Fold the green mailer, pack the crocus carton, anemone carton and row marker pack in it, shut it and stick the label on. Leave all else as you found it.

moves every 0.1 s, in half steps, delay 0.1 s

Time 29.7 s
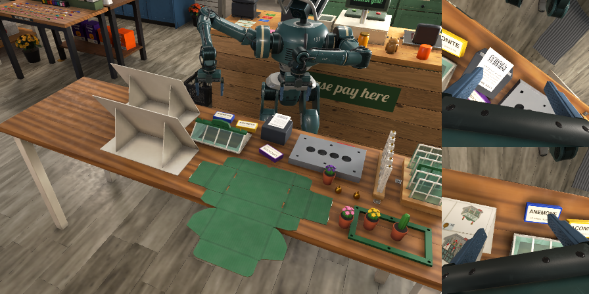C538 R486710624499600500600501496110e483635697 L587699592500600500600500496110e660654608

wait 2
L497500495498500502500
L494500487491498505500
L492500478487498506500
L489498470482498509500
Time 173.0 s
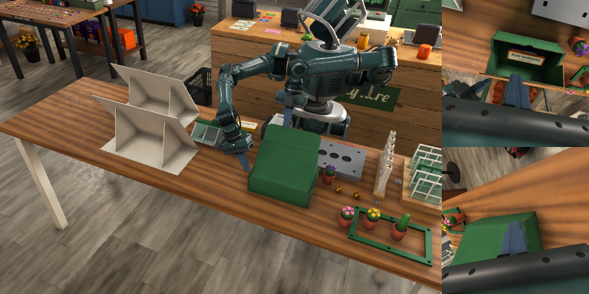C538 R526712480535587466421547539000e512660574 L563681512486595472589500455000e645622528

R559540456500498500500
R546540468
R536536478
R518522489
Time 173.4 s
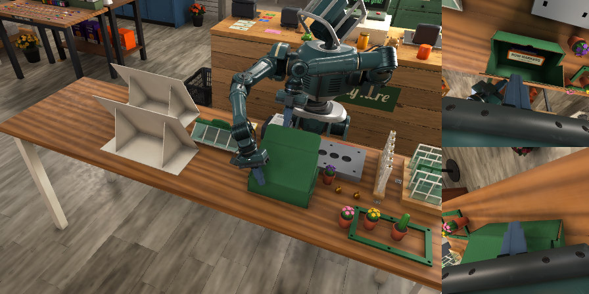C538 R540720470535587467420547538000e525666563 L563681512486595472589500455000e645622528

hold
hold
hold
R505500509
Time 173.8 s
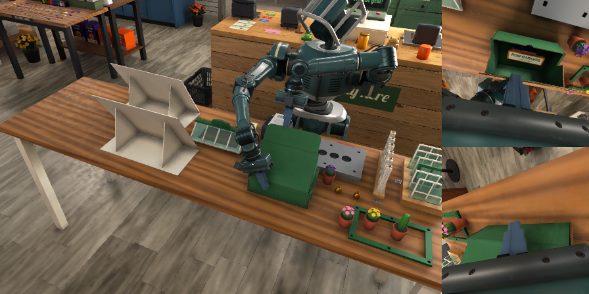C538 R541722469535587466420547538000e526667562 L563681512486595472589500455000e645622528

R509500516
R506500513 L500506500493498503500
L500514502487496506500
R500500502 L503528507493496503500
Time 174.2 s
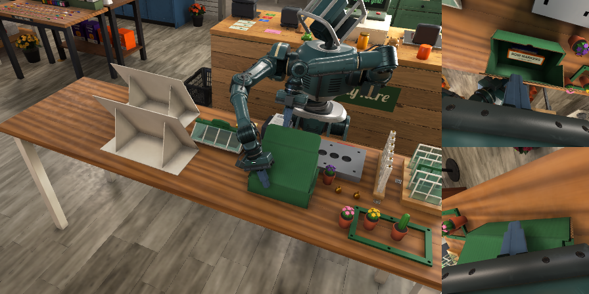C538 R542722472535587466420547538000e522666564 L563682512485594469590500456000e646622528

L506542511504500499500
L505554507509500497500
L502562502509500495500
L499566494507500495500
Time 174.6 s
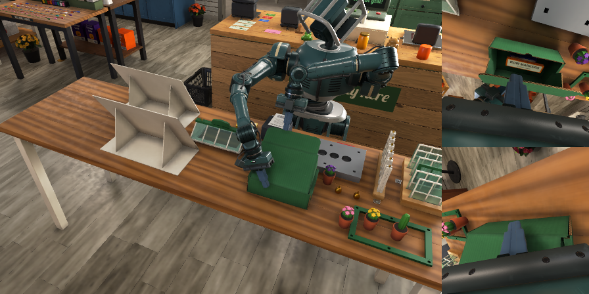C538 R542721471534587465420547538000e522666565 L565689516486595471590500457000e646622527

L496568489507500497500e486528489
L496560489507500497500
L496554489507500497500
L494546487509500495500
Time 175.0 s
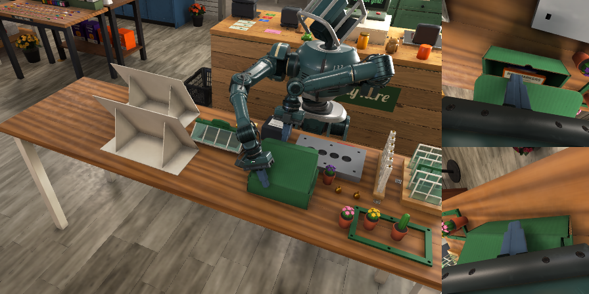C538 R542722471535587465420547538000e522665565 L564702514489597477590500457000e643628525

L494534487509500495500
L499502496
L505474507
L505460509
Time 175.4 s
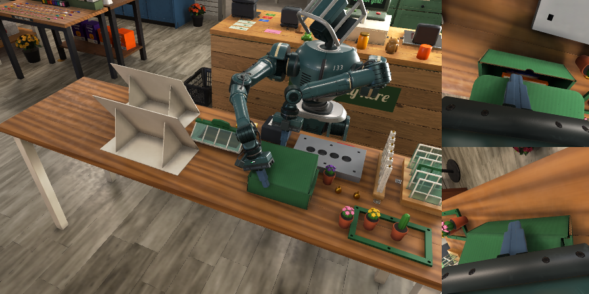C538 R542722471535587466420547538000e522665565 L564704513491598481590500457000e642632523

L503464507
L501478504
hold
L500500500
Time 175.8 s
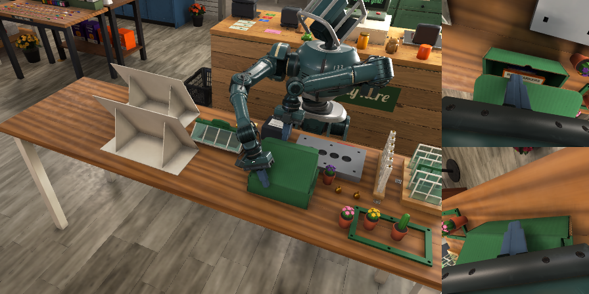C538 R542722472535587466420547538000e522666565 L564699514491598481590500457000e643630524

hold
R502498500
R497474495502498500500
R495446495504498501500
R501428508506496503500
R510432526508496503500
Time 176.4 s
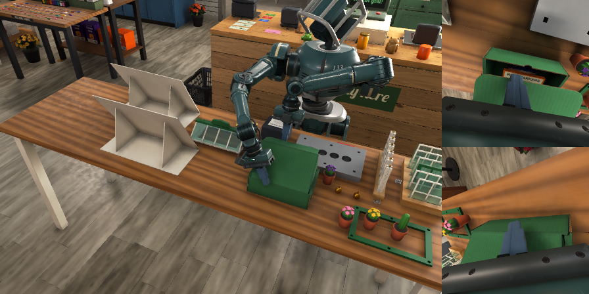C538 R542716471535588468420546538000e524663564 L564699514491598481590500457000e643630524

R516452537506498503500
R517476542506498503500e470468529
R514502535506496501500e481484517
R510520522506496501500e493498503 L498504498
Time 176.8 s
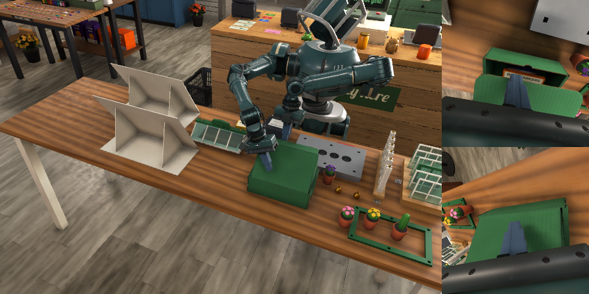C538 R545706478533590472418542539000e519655568 L564699514491598481590500457000e643630524

R506520511 L494520487504498499500
R503510507502500500500 L490534474507498497500
R501508504 L490536474505498497500
R501508504 L492532478
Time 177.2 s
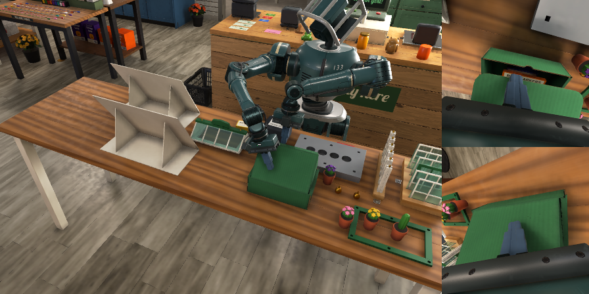C538 R546708481533591475417541538000e518654569 L563703512492598484590500457000e641633523

R503510507 L495530483
R503512509 L496530487
R503514509 L497530493
R505516509 L498530500
